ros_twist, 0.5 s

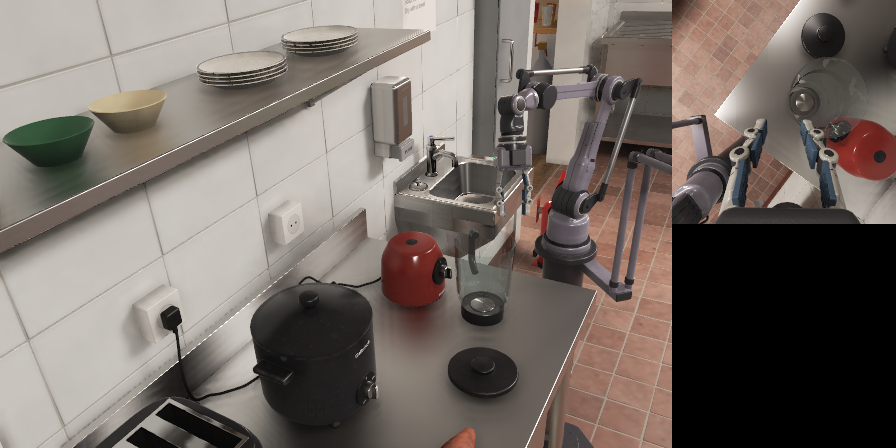R 272 192 1159, 9 33 -94, 99 -16 4, 45. Camera 887 1356 1820, -14 -87 -47, -97 21 -9

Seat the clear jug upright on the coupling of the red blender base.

twist: {linear: {x: 0.023, y: 0.017, z: -0.031}, angular: {x: 0.00, y: 0.00, z: 0.02}}
gripper: {position: 0.045}
